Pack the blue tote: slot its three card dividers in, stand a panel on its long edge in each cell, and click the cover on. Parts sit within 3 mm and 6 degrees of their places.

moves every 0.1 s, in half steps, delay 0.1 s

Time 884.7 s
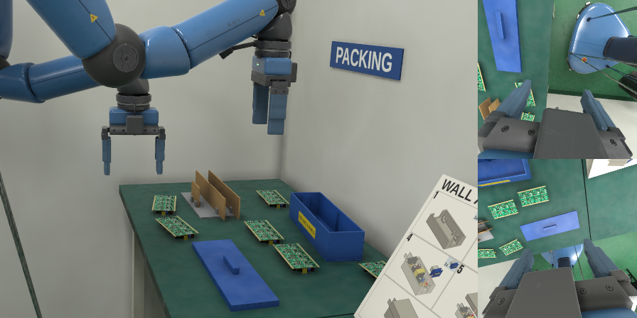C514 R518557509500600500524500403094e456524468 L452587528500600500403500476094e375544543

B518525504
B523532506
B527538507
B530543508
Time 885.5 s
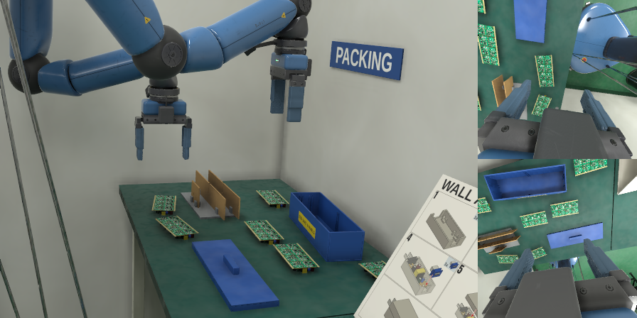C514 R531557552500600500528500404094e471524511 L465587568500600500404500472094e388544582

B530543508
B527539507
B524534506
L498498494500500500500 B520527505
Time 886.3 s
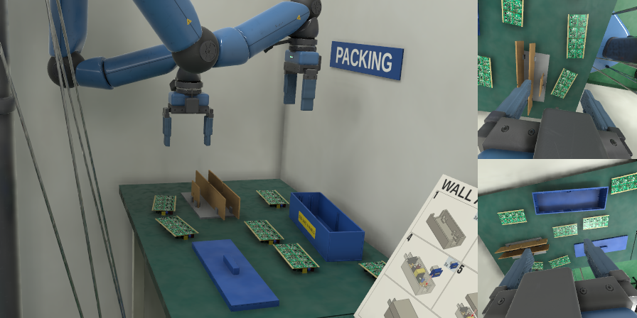C514 R541558588500600500531500405094e480524541 L473588601500600500405500469094e395544609

hold
hold
hold
hold
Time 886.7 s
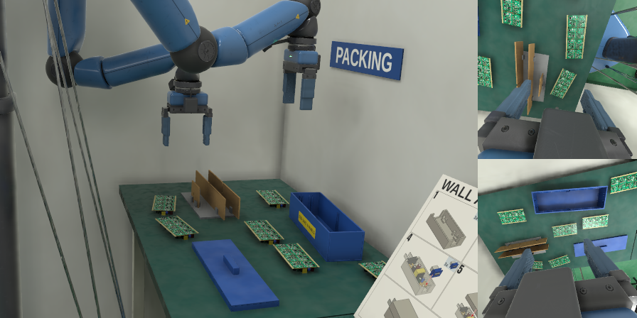C514 R540557586500600500531500405094e480524540 L473587600500600500405500469094e395544609

R501502504 B500500500
R500508500e500510500 L500508500e500510500
R497520497e500524500 L497522497e500524500
R499536496e500536500 L497536497e500536500
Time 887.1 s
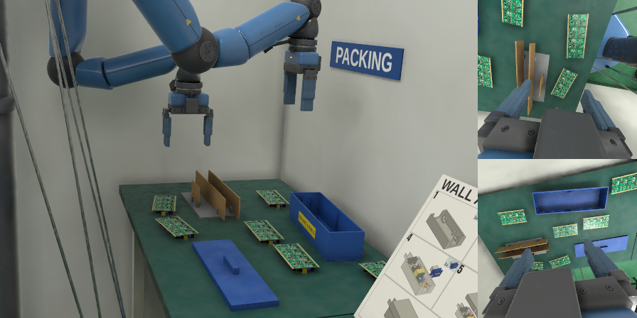C514 R540559587500600500531500405094e480526540 L473589600500600500405500469094e395546609

R499548498e499542498 L500548500e498540501
R501550502e497544497 L501550502e498540501
R501544502e500542500 L501544502e500540500
R500542500e500540500 L500540500e500540500
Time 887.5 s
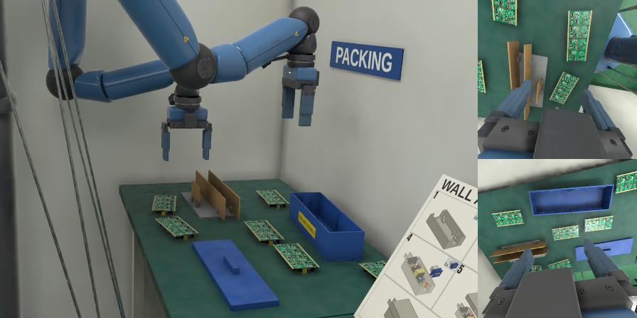C514 R540569587500600500531500405094e480536540 L473599600500600500405500469094e394555609

R499538498e500540500 L499538498e500540500
R499538498e500540500 L499540498e500540500
R500538500e500540500 L500538500e500540500
R500538500e500540500 L500538500e500540500
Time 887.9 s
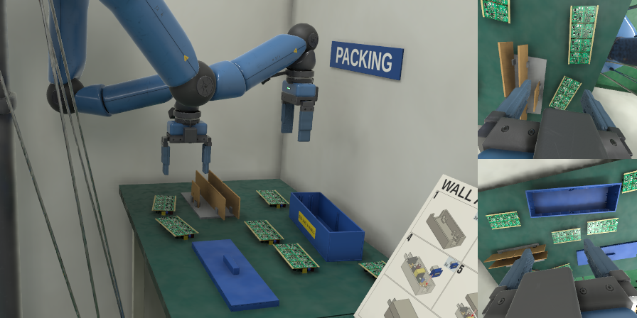C514 R540578587500600500531500405094e480544540 L473608600500600500405500469094e394564609

R498536501e500540500 L500536500e500540500
R498530501e501538502 L500530500e503540500
R500516500e503526503 L500516500e503530500
hold
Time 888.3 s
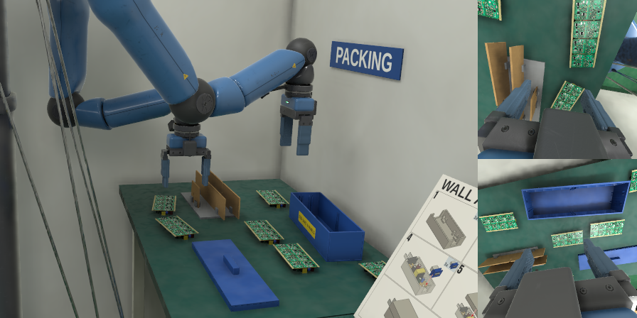C514 R540586587500600500531500405094e480552540 L473616600500600500405500469094e395572609

hold
hold
hold
R494504502500494500500 L492492507
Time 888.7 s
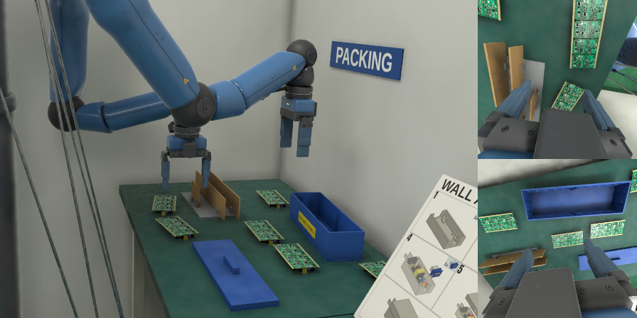C514 R540585587500600500531500405094e480552540 L473616600500600500405500469094e395572609

R488510508500486500500 L480482517
R473522518500468500500 L456464541
R457532527500448500500 L432452565
R447538533500436500500 L414460581
